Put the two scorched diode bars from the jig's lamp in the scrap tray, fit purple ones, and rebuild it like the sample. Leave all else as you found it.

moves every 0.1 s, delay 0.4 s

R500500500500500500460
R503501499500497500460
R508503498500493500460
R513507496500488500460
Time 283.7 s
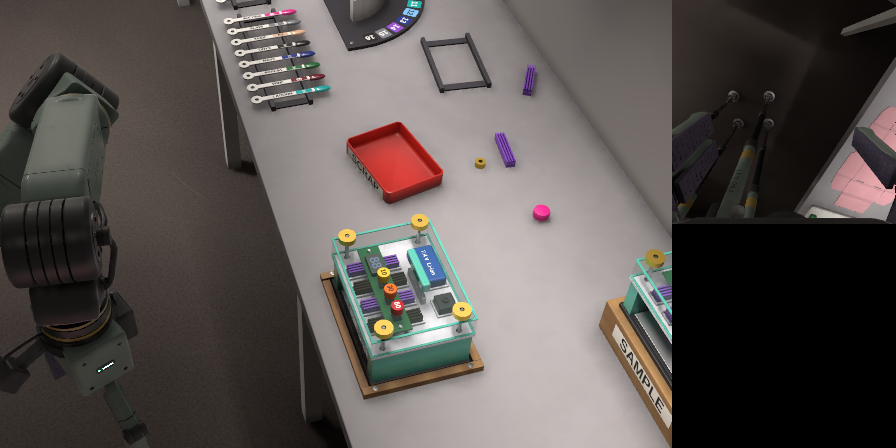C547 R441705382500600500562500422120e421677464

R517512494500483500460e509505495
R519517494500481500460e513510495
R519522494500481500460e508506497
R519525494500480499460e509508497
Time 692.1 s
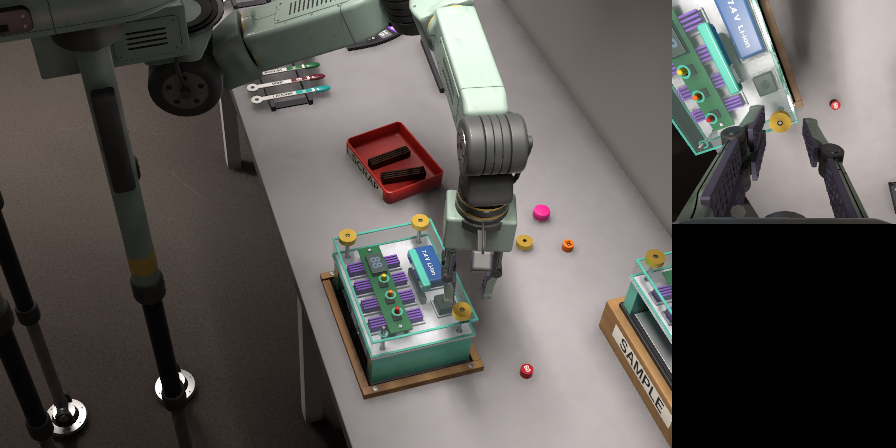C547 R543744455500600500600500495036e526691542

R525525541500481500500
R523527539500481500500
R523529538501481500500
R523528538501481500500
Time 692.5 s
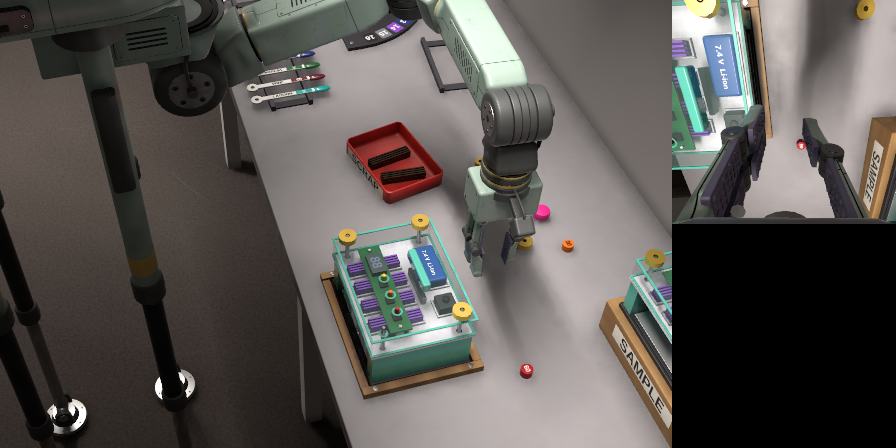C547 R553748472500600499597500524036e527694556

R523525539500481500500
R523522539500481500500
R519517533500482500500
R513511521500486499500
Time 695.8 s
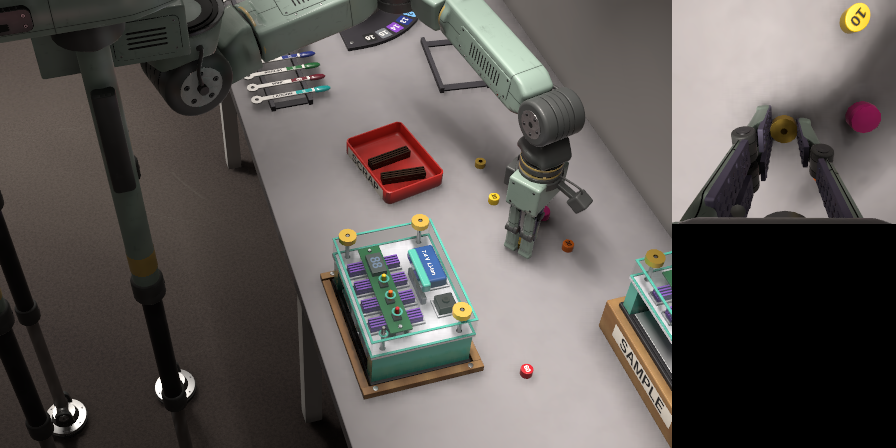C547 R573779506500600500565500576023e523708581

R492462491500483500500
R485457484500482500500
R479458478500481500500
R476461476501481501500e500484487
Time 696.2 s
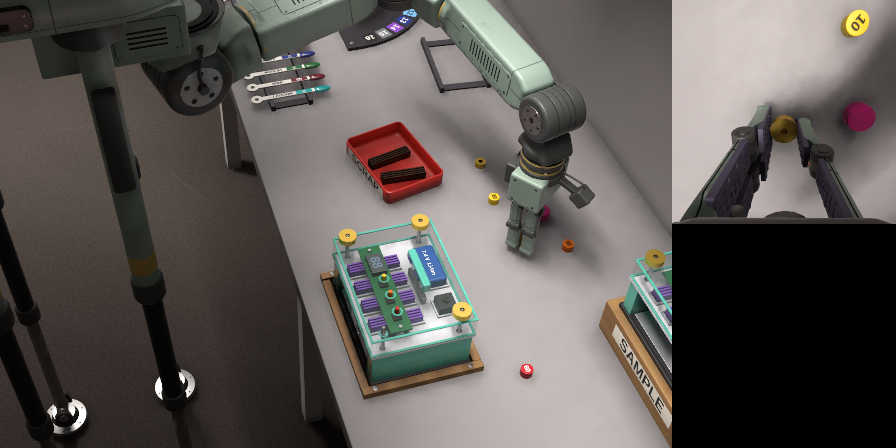C547 R573776506500600500559500581023e523706581

R474461473500481501500e502490485
R473465472500482500500e501487484
R472468470500482500500e502488481
R469474466500482500500e505493478
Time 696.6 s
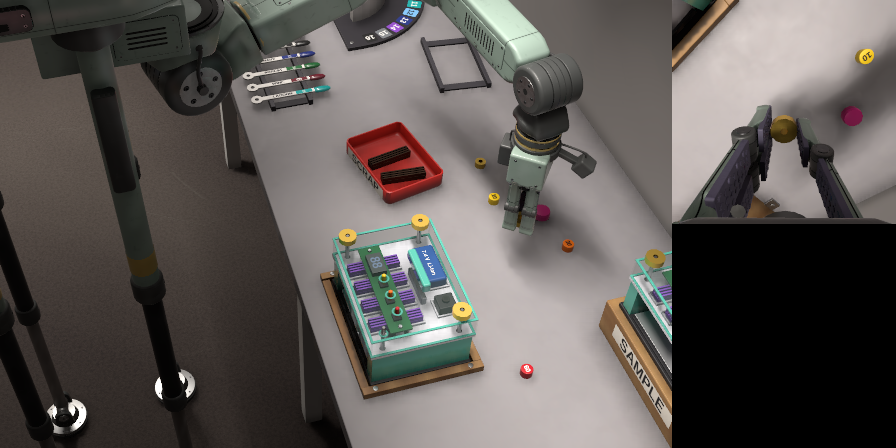C547 R567759500501600500536500593023e521696578

R467483465500481501500e504493476
R465492464500481501500e506497474
R463497462500481500500e508503471
R464500461500482500500
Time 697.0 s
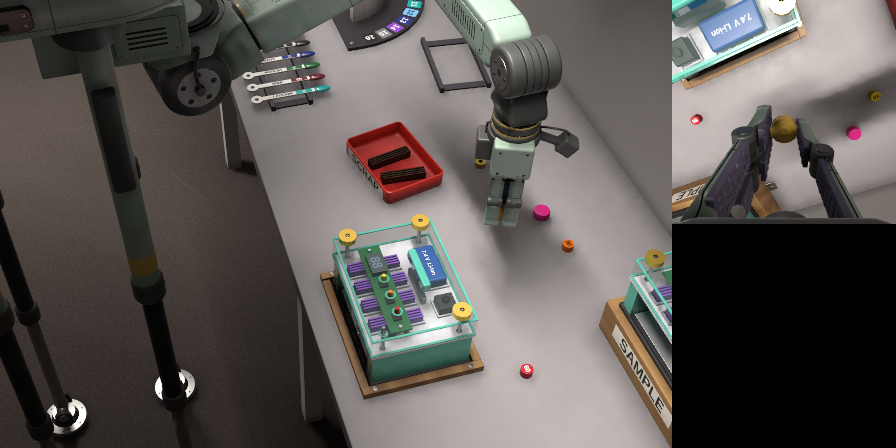C547 R555743488501600500509500600023e522691571

R464501461499481500500e505501467
R463500462499481500500e505504466
R464500463499482500500e502500465
R466500463500481501500e498495464
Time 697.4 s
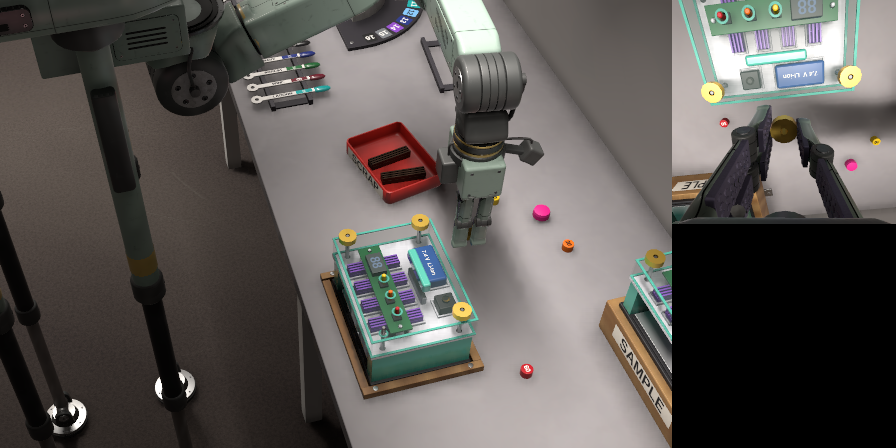C547 R540738472500600501482500598023e524690560

R469500467500482501500e500504465
R476500476499484500500e501507474
R486500485499488500500
R494500494500493500500
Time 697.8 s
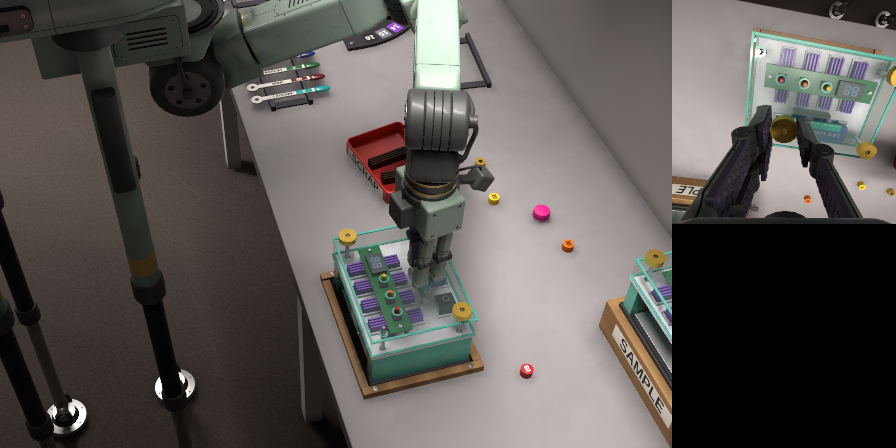C547 R525738456501600500456500590023e526689545

R498500498
hold
hold
hold
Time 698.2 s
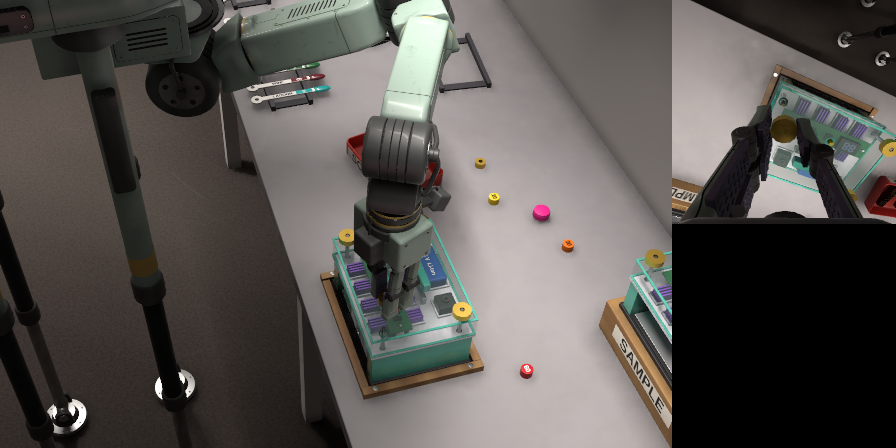C547 R514738445500600500436500577023e525690533

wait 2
R500506500
R500513500
R500519500
R500521500
R500519500
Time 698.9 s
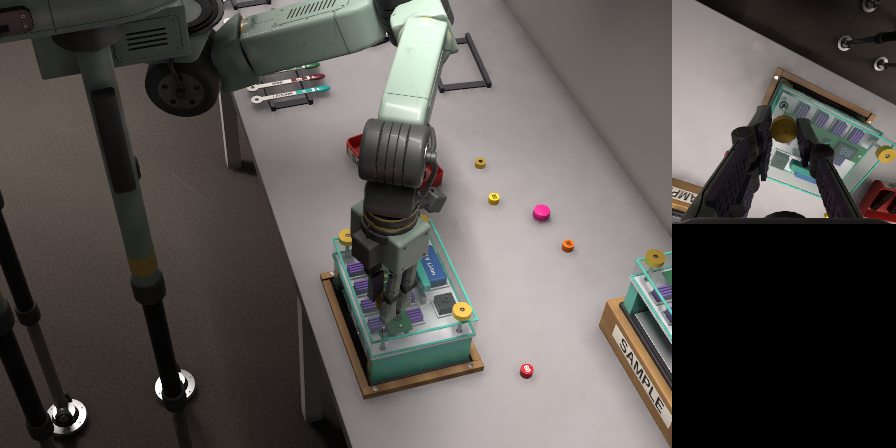C547 R514738444500600500435500576023e525690533

R500514500
R500510500
R500506500
R500503500
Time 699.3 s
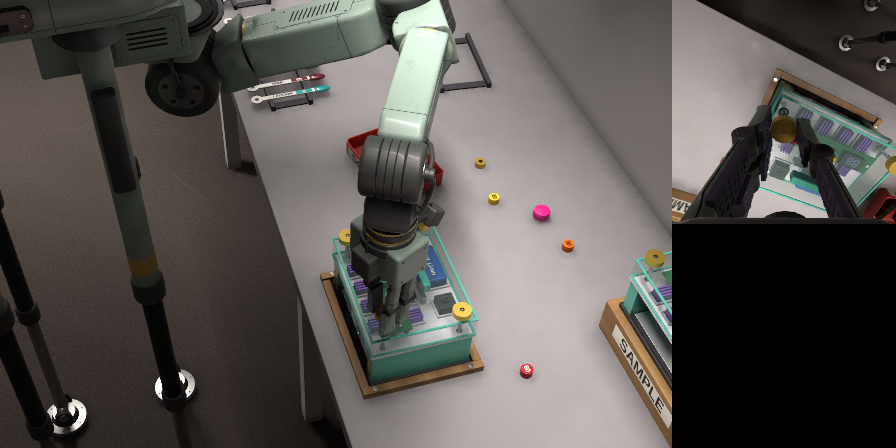C547 R514746444500600501435500576023e526693533

hold
hold
R500501500
R500503500
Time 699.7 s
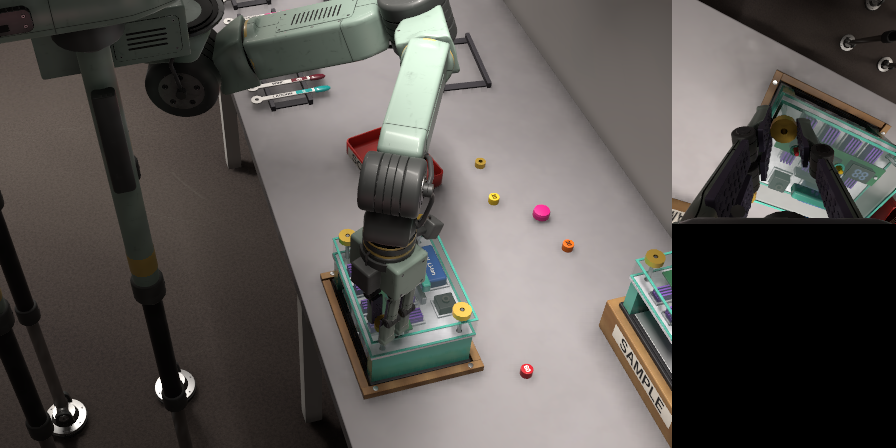C547 R514750444500600500435500576023e527695533

R500504500
R500503500500504500500
R500501500500523500500
R500501500500542500500
R500501500500552500500e505517499
